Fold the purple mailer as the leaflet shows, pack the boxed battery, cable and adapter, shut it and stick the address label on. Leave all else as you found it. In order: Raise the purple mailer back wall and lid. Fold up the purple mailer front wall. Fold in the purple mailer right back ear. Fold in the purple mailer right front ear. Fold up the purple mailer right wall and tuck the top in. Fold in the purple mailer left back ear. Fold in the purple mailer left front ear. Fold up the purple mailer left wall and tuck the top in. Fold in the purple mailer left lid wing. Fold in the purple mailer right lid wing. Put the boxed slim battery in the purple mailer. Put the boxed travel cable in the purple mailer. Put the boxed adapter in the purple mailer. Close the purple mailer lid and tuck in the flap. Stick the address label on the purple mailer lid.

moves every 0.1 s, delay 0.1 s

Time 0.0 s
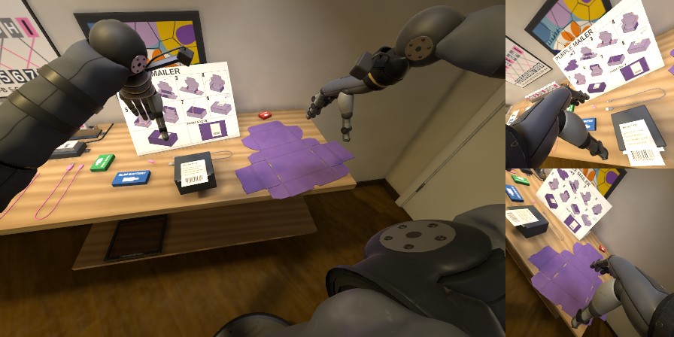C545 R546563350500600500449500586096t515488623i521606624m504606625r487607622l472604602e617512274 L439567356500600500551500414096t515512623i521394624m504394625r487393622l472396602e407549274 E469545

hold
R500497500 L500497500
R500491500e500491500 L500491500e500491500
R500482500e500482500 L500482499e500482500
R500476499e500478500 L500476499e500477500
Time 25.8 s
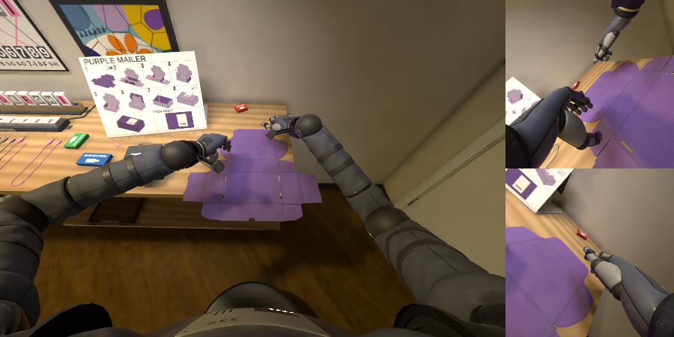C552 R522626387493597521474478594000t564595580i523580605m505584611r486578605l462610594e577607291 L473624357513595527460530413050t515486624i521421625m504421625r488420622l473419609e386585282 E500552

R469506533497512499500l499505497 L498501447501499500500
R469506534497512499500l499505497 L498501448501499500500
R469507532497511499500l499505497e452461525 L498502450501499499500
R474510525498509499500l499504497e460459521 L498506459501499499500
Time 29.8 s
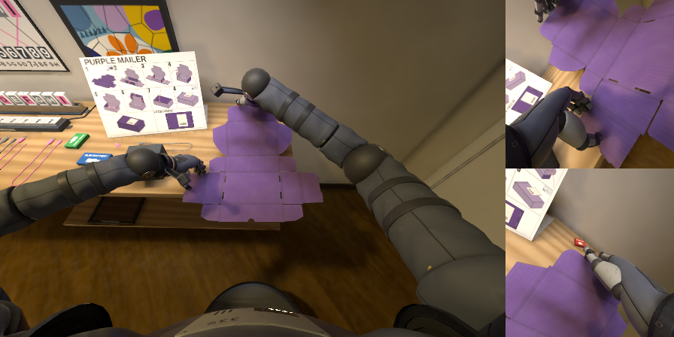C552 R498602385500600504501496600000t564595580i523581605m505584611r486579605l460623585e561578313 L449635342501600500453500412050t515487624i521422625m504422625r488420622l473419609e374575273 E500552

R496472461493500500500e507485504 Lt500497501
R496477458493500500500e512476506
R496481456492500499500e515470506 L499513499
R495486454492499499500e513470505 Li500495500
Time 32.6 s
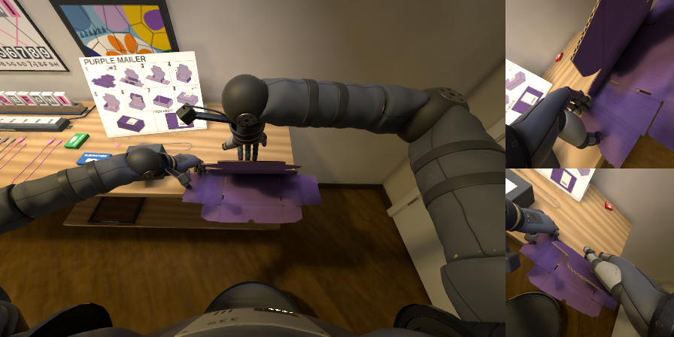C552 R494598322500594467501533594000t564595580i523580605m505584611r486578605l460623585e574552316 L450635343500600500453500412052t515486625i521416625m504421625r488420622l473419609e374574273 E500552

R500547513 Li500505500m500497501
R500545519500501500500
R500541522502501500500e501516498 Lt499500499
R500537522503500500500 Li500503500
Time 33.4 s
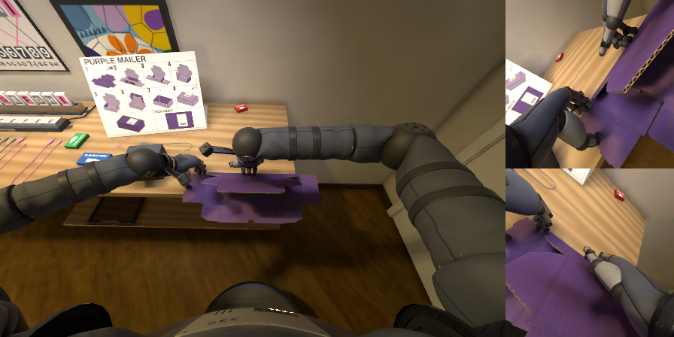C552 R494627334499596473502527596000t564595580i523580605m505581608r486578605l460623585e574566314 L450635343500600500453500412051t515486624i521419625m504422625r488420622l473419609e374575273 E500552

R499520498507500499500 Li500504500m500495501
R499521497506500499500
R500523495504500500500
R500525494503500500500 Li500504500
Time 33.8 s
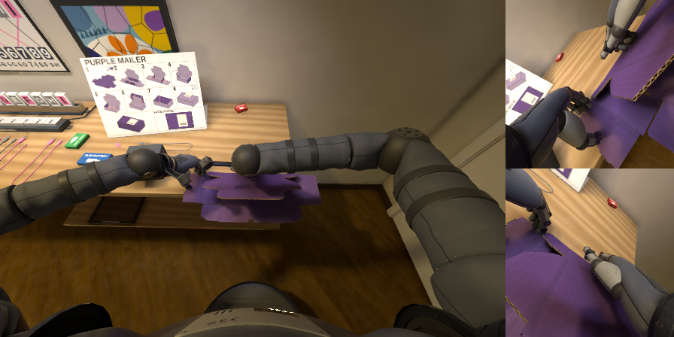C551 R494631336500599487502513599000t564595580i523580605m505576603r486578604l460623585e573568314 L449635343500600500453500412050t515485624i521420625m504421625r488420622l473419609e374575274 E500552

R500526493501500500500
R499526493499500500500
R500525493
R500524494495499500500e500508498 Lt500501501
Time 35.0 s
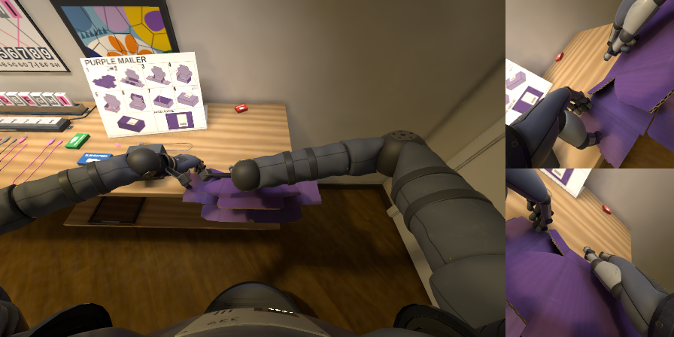C551 R494634335500600497502503600000t564595580i523580603m505576602r486577602l460623585e573570314 L449635343500600500454500411048t515485624i521423625m504420625r488420622l473419609e374575274 E500552

Li500499500
Lt500504500i500496501m500498502
Lm500499502
hold
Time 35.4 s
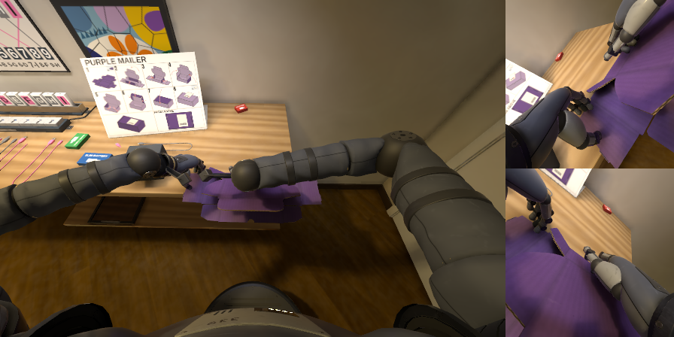C551 R494634335500600497502503600000t564595580i523580603m505575602r486577602l460623585e573570314 L449635343500600500453500411048t515484624i521424625m504419625r488420622l473419609e374575274 E500552

Lt501504500i500496500
Li500495500
Lt501504500
Lm500499501
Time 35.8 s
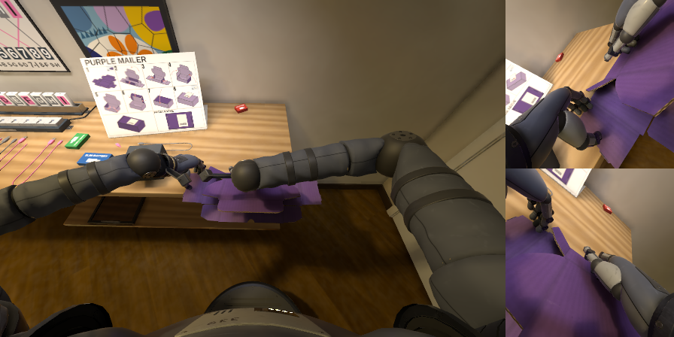C551 R494634335500600496502504600000t564595580i523580603m505575602r486577602l460623585e573570314 L449635343500600501453501412050t515485624i521420625m504420625r488420622l473419609e374575274 E500552

hold
Lt501504501
R500518496
hold
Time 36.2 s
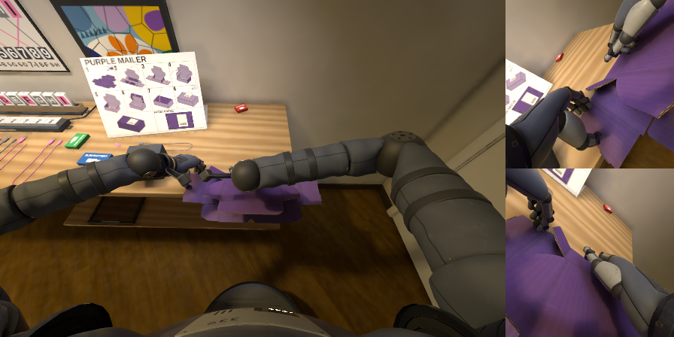C551 R494634335500600496502504600000t564595580i523580603m505579604r486577603l460623585e573570314 L449635343500600500453500412050t515485624i521419625m504420625r488420622l473419609e374575274 E500552

hold
Li500500501
Lt500505501
hold
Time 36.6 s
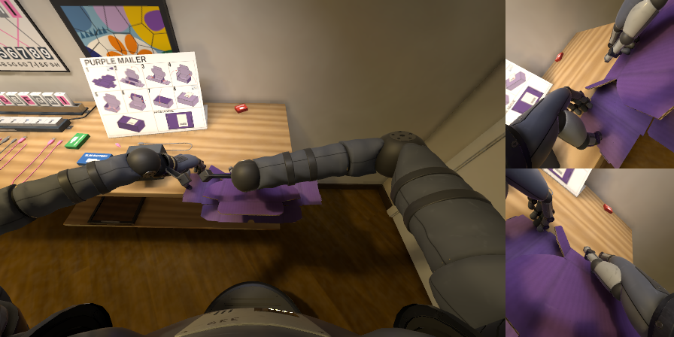C551 R494634335500600496502504600000t564595580i523580603m505580604r486577603l460623585e573571314 L450635343500600500453500412050t515485625i521420626m504421625r488420622l473419609e374575274 E500552

Li501500500
Li501501500m500499501
hold
Lt500505500i500501500
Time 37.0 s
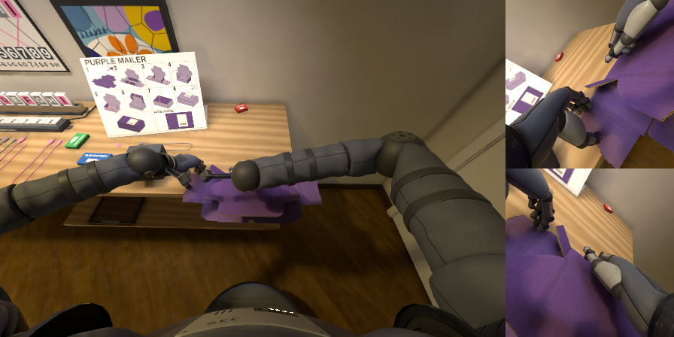C551 R493635335500600496502504600000t564595580i523580603m505580604r486577603l460623585e573571314 L450635343500600500453500412050t515485625i521420626m504421626r488420622l473419609e374575274 E500552

hold
Lt500505499
Li500501499
hold
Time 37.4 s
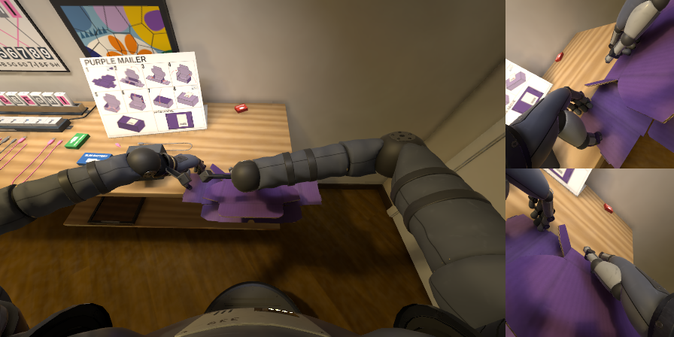C551 R494635334500600496502504600000t564595580i523580604m505580604r486577603l460623585e573571314 L450635343500600500453500412051t515487624i521420625m504421625r488420622l473419609e374575274 E500552

hold
Lm499498501
hold
Lt501502501i500499501
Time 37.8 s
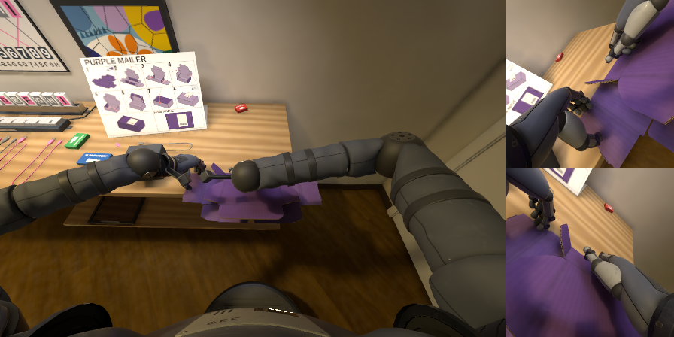C551 R493635334500600495502505600000t564595580i523580604m505579604r486577603l460623585e573571314 L450635343500600500453500412051t515487624i521421625m504421625r488420622l473419609e374575274 E500552

Lt501502501
hold
R500511499494500501500
R500506500493500501500 Lm500499501
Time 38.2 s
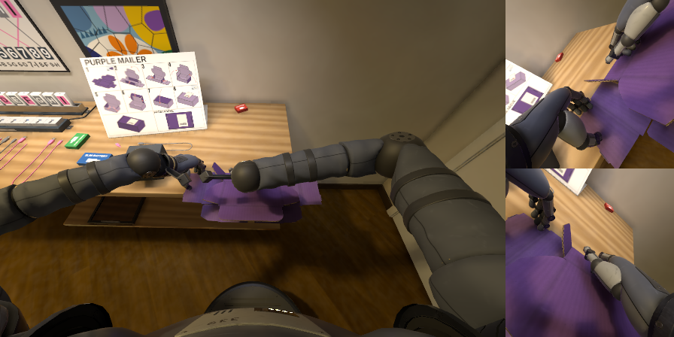C551 R494635334500600495502505600000t564595580i523580604m505580605r486577603l460623585e573571314 L450635343500600500453500412051t515486624i521421625m504420625r488420622l473419609e374575274 E500552

R500500502492500500500 Lt501502500
R500493505490500500500
R501486509487500501500
R501479510486500501500 Li500498500
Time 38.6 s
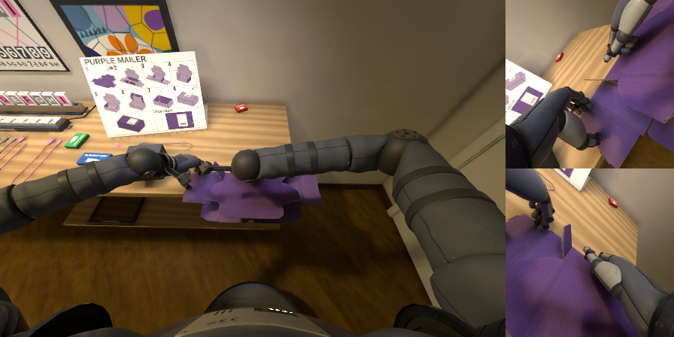C552 R494632334500599484502516599000t564595580i523580605m505582610r486578605l460623585e573569314 L450635343500600500453500412051t515487624i521422625m504421625r488420622l473419609e375574273 E500552

R500471504486500501500e501483503 Lt501501500
R498463496486500500500e499479504
R498457489489500500500e501479503 Lt501500500
R498454484494500500500e500477503 Lt501499501m500497502
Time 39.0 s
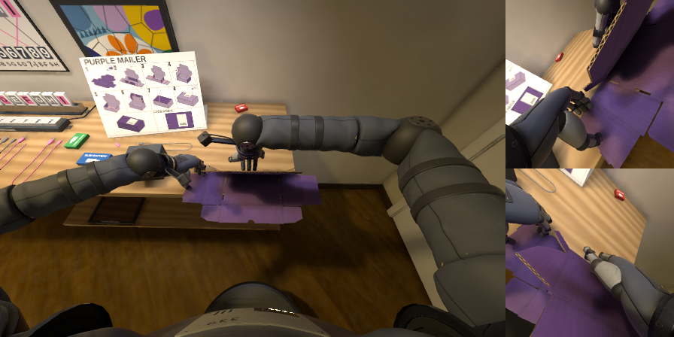C552 R494618333499594465502535594000t564595580i523580605m505584611r486578605l460623585e574562315 L450635342500600500453500412051t515487624i521422625m504421625r488420622l473419609e374574273 E500552

R499452485499500500500 Li500497501
R500452489502500500500
R500453497505500499500 Lt501499500i499497500
R499457504506500499500
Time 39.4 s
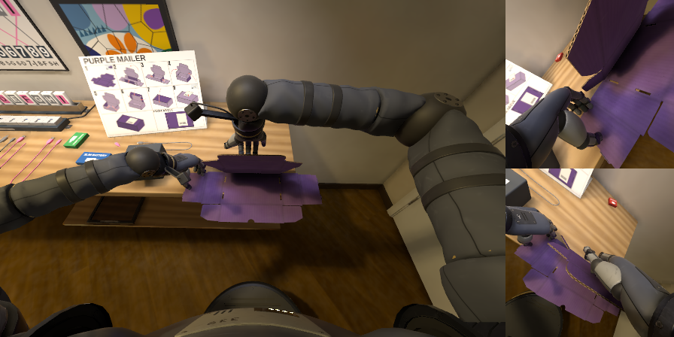C552 R494593327499594466502534594000t564595580i523580605m505584611r486578605l460623585e574548316 L450634342500600500453500412050t515487625i521421626m504421626r488420622l473419609e374574273 E500552

R499467516506500500500
R500478528507500500500 Li500498500
R501487536507500499500e500487499
R502491539507500499500 Lt500498500
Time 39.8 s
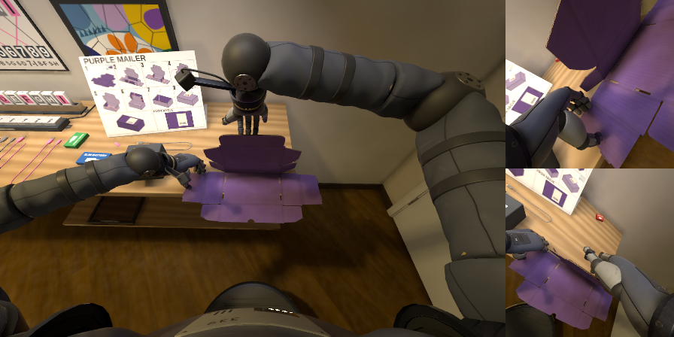C552 R494582335499597475502525597000t564595580i523580605m505584611r486578605l460623585e574543316 L450634342500600500453500412052t515487624i520419625m504421625r488420622l473419609e374574273 E500552

R504494540506500500500
R507496539506500500500 Li501500500
R515496536506500500500
R523495531506500500500 Lm499497501
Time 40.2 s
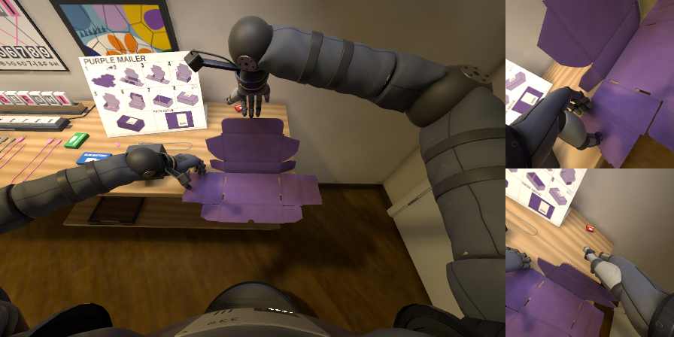C552 R497580352500599484502516599000t564595580i523580605m505584611r486578605l460623585e574540315 L450635342500600500453500412052t515487624i521419625m504421625r488420622l473419609e374574273 E500552

R534493526505500500500 Lt500497500i500501500
R543493520505500500500e536498488
R549494514506500500500e541497484
R551496508506500500500 Li500502500
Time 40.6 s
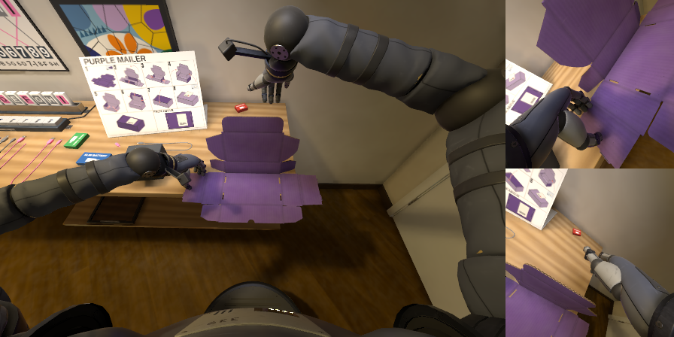C552 R516576362500600494502506600000t564595580i523580605m505584611r486578605l460623585e589540310 L450635342500600500453500412052t515487624i521419625m504421625r488420622l473419609e374574273 E500552

R552500500505500500500 L498510498
R552506494505500500500 L498506498t500496500
R548513491505500500500 L498497498i501503500
R544519491504501500500 L498487499
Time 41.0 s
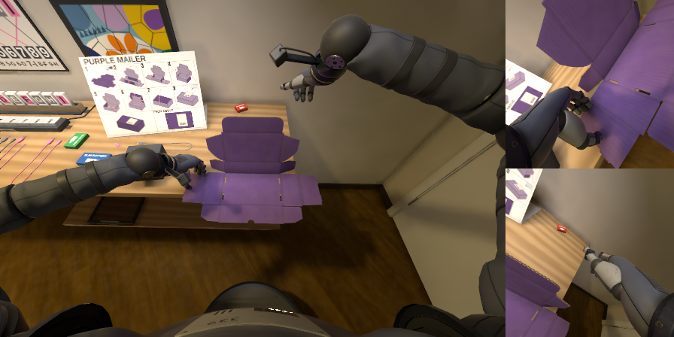C552 R536577360500600501501499600000t564595580i523580605m505584611r486578605l460623585e605543301 L450635342500600499453499412050t515484624i521420625m504419625r488420622l473419609e374574273 E500552

R541522492504501500500e534512468 L499478500t500501500i500501500m500501500
R538523492504500499500e530508468 L500476499t500502500i500499500
R530519493503500499500e523509474 L500480499m501502499
R521513495502500500500e514508482 L500486500t500502500i500499500
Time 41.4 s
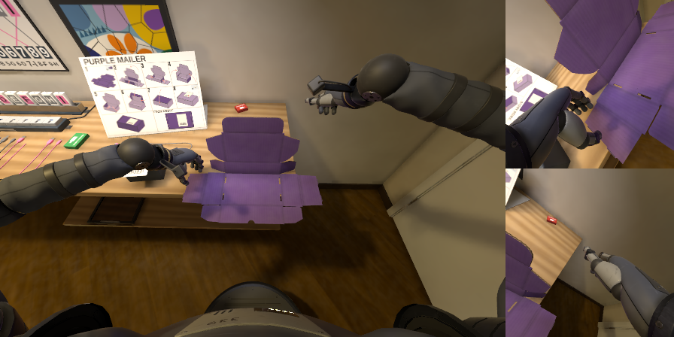C552 R554588357500600508502492600000t564595580i523580605m505584611r486578605l460623585e622549285 L449626341499600498453498412049t515485624i521421625m504419626r488420622l473419609e373570273 E500552

R510506499e508504490 L500494500
Re502501497 L500499500m500501500
R500501500
hold
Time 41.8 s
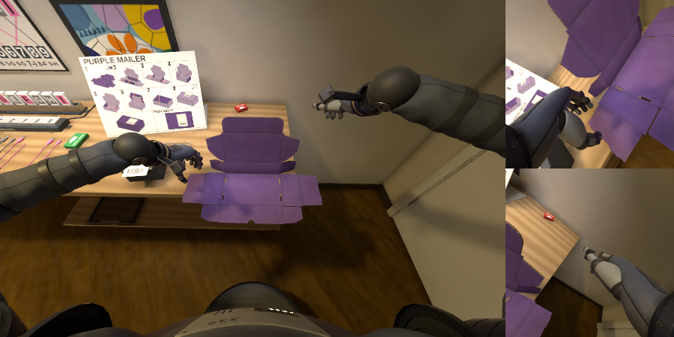C552 R557589356500600509502491600000t564595580i523580605m505584611r486578605l460623585e624550282 L449624341499600498454498411050t515486624i521421625m504420625r488420622l473419609e373570273 E500552

hold
R500500500
R500499499
R500499498
hold
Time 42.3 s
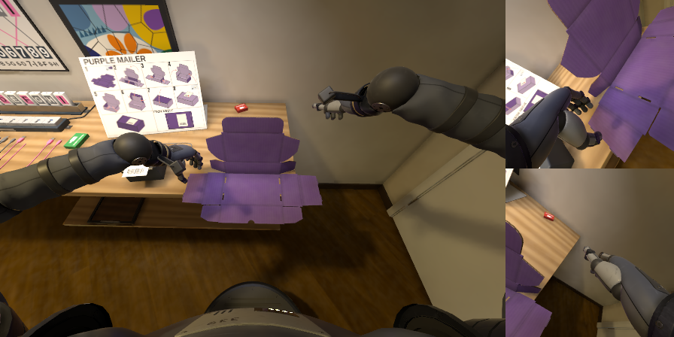C552 R557589356500600509502491600000t564595580i523580605m505584611r486578605l460623585e624550282 L449624341499600498454498411050t515486624i521421625m504421625r488420622l473419609e373570273 E500552

hold
R501500500
hold
B498500500
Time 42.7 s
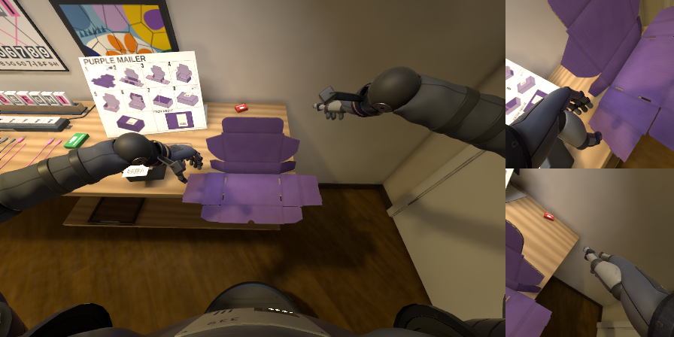C552 R557589356500600509502491600000t564595580i523580605m505584611r486578605l460623585e624550282 L449624341499600498454498411050t515486624i521421625m504421625r488420622l473419609e373570273 E500552

B488500500
B473500500
B463500499
B463500499
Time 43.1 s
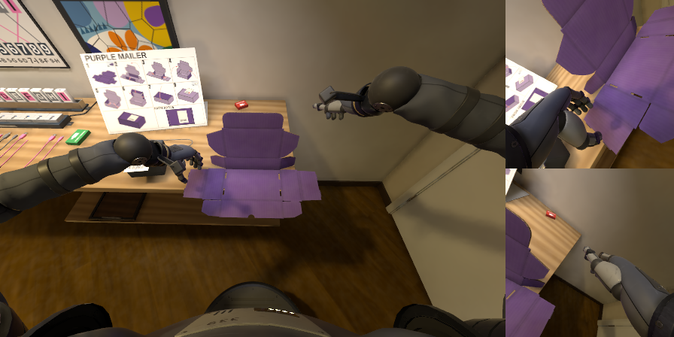C552 R557589355500600508502492600000t564595580i523580605m505584611r486578605l460623585e624550282 L449624340499600497453497412050t515486624i521421625m504421625r488420622l473419609e373570273 E500552

B473500499
hold
hold
hold
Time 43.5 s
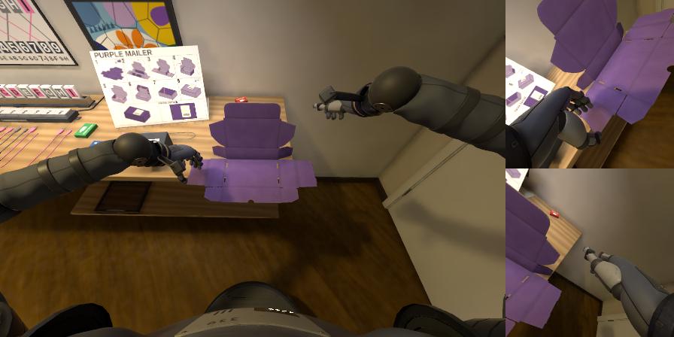C552 R557589356500600509502491600000t564595580i523580605m505584611r486578605l460623585e624550282 L449624341499600498454498411050t515486624i521421625m504421625r488420622l473419609e373570273 E500552

hold
hold
hold
hold
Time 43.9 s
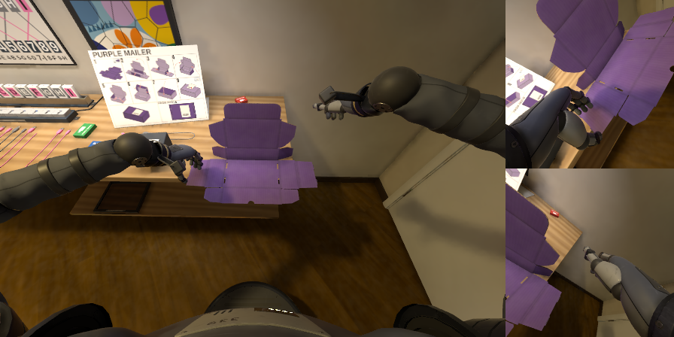C552 R557589356500600509502491600000t564595580i523580605m505584611r486578605l460623585e624550282 L449624341499600498454498411050t515486624i521421625m504421625r488420622l473419609e373570273 E500552

hold
hold
hold
Rt501500500i500500501
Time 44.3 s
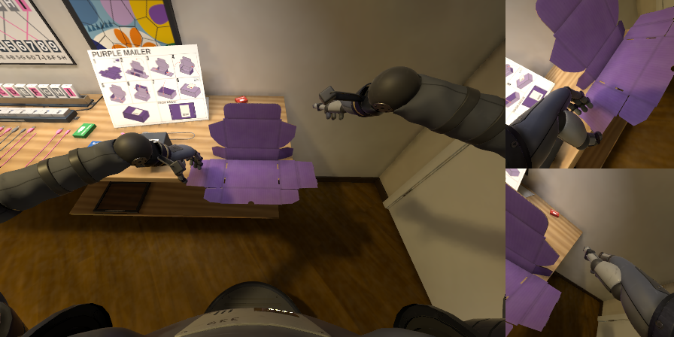C552 R557589356500600508502492600000t564595580i523580605m505584611r486578605l460623585e624550282 L449624341499600498454498411050t515486624i521421625m504421625r488420622l473419609e373570273 E500552

Rt509488508i499504508m500502502r500501501
Rt510458527i499512517m500506506r501505507l501498502
Rt490428541i498521517m500512510r501515513l504496505
Rt451410535i498519510m499518511r501520513l508490511
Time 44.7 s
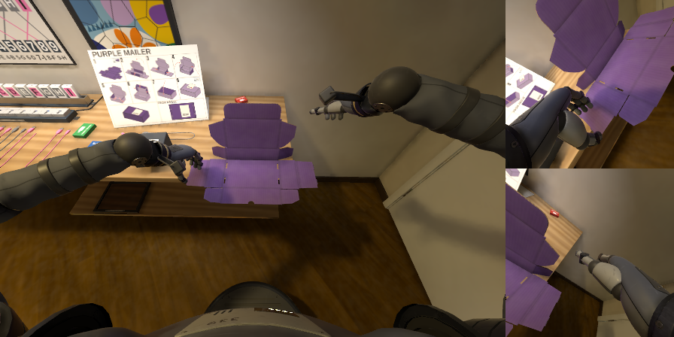C552 R557589356500600508502492600002t575572597i522590618m505588615r487582610l461622586e624550282 L449624341499600498454498411050t515486624i521421625m504421625r488420622l473419609e373570273 E500552

Rt443431519i499509503m499513507r500522509l510485514
Rt461461503l507488511
Rt486483497i500501500m500504501l503494505
Rt493493498i500502500l502496503
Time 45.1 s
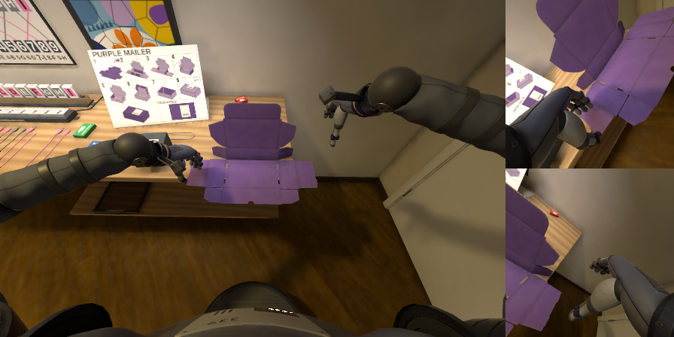C552 R557589356500600509502491600096t521492625i521604624m504604624r487607622l470607600e624550282 L449624341499600498454498411050t515486624i521421625m504421625r488420622l473419609e373570273 E500552

Rm500502501
hold
R499501499500499500500t498506501i500490501m500493500r501494500l501495503 L501500500500501500500t500506500i500494500m500494500r500494500l500494500
R498504497501497500500t499514501i500488501m500488500r501488500l501491505 L504500501500504500500t500513500i500487500m500487500r500487500l500487499
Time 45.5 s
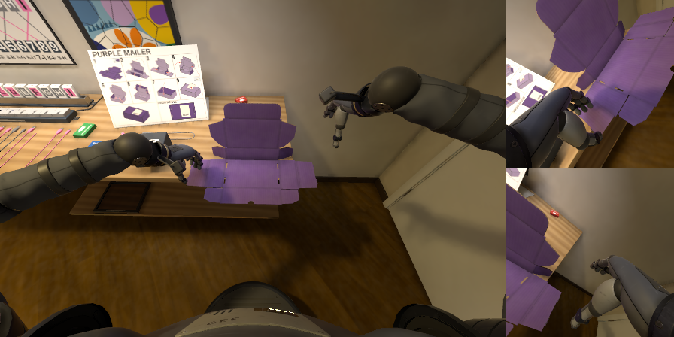C552 R557589356500600509502491600096t515487623i521605624m504607625r487607622l472604602e624550282 L449624341499600498453498412050t515486624i521421625m504421625r488420622l473418609e373570273 E500552

R496508495503493501500t500514501i500487500m500488500 L508501502501509500500
R493512492505489501500t500511501i500489500m500488500r500489500l500491504 L512501502501514499500
R491516488506486501500i500495500m500488500r500489500l500491503 L515501502501517499500
R491517487506485501500t500502499i500494500m500495500r500491500l500492502 L516501503501518500500
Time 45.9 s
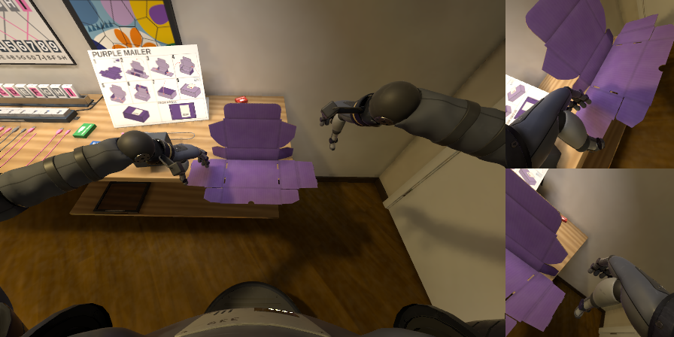C552 R555593353498599514489486598072t515503627i521588625m504591625r488592622l472594608e626552279 L453624342500600499440499420075t515498624i521408625m504408625r488408622l472406607e374570274 E500552

R491517488506485502500t500501498m500495500r500496500 L517502504501519500500
R490518488506485502500t500500499i500499500m500499500r500498500 L517502504501519499500
R489518486506486502500t501511500i500493500m500494499 L518503504501519499500
R486518483506491502500t500503500i500499500m500499500 L520504506501519500500
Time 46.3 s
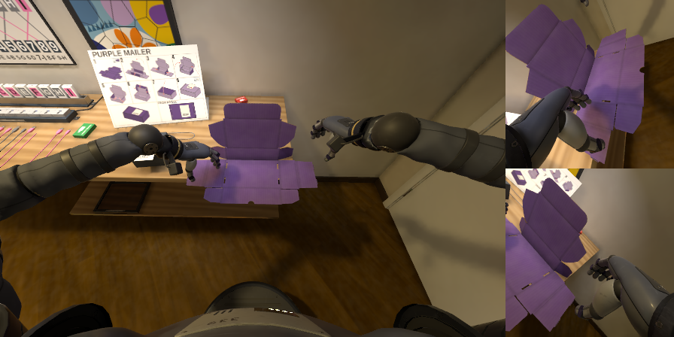C552 R550601348492597521468477592066t515505625i521585625m504585625r488586622l473587609e630556272 L461625344500600500420501440076t515499624i521408625m504408625r488407622l472406607e378571280 E500552

R482519480507495502500t500505500i500497500m500498500 L522504508501519500500
R479521478507499502500t500499499i500503500m500502500 L523505510501519500500
R477521476507502503500m500501500 L524506511502519501500
R476520475507503503500t500499500 L525507511502519501500
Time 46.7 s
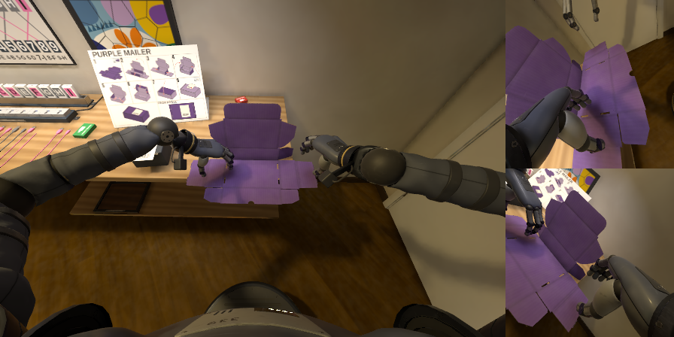C552 R541610338487594532464466587059t515510624i521584625m504584625r488585622l473587609e630564269 L472628348500600502405501469076t515499624i521408625m504408625r488407622l472406607e388575290 E500552

R476520475507503503500e489526508 L525507511502519501500
R475521476508503503500e487529509 L525506511502518501500
R474521477508503503500 L522506509502516501500
R470522479509502503500 L515507506501511500500
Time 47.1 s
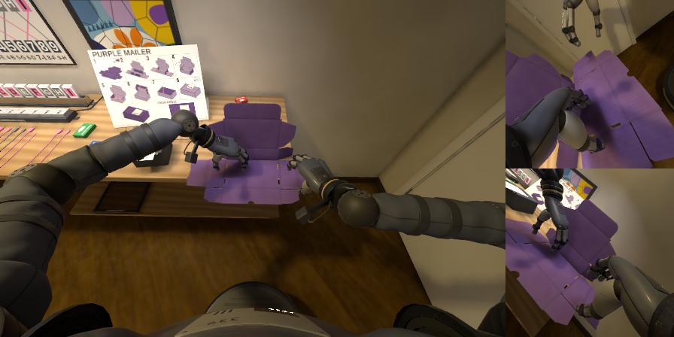C552 R531618329485590542469456584060t515509624i521584625m504584625r488585622l473587609e626573272 L481630352500600504400500493076t515499624i521408625m504408625r488407622l472406607e398577297 E500552

R467524482510501503500 L509507503501506500500
R466526485510500503500 L503508501501503500500
R467525488509500503500e471538503 L500509500
R474522493508500503500e475528503 L500509500
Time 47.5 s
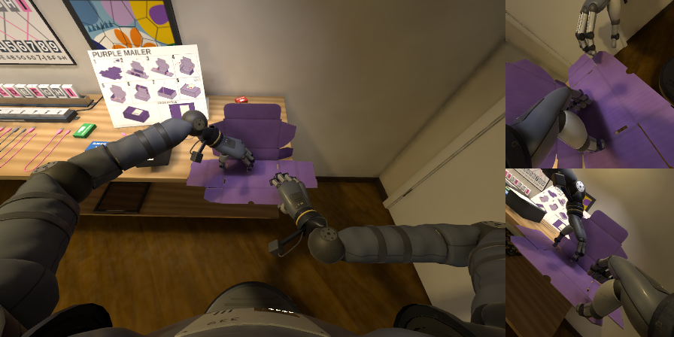C552 R517628322482582554473443578060t515509624i521584625m504584625r488585622l473587609e615592274 L485634354500600506400500502076t515499624i521408625m504408625r488407622l472406607e404579300 E500552

R482519498506500502500 L500509501
R489516503504500501500 L500509501e502501501
R493512508502500501500 L499512500500501501500
R496508514 L499514500499503501500i499499500
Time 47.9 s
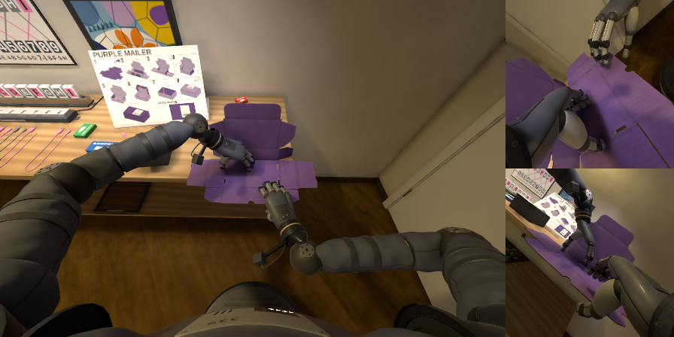C552 R509636323479577561475436572060t515509624i521584625m504584625r488585622l473587609e606602276 L485636355501600506400501503076t515499624i522409625m504408625r488407622l472406607e405580301 E500552

R498504517 L498515500499504501500m500499500
R500501516 L497515500499504501500
R500500512 L497516500499504501500t498498500i500498500m500498500
hold
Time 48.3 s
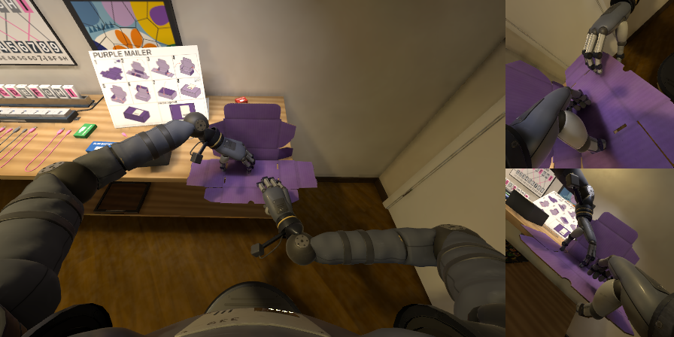C552 R509637329479577561475436573060t515509624i521584625m504584625r488585622l473587609e605602278 L485636355501600506400501508076t518500624i520409625m504408625r488407622l472406607e406580302 E500552

Lt496498500i501498500
R500501502 Lt495498501i501498501
Lt494498501
Li502497501
Li502497500
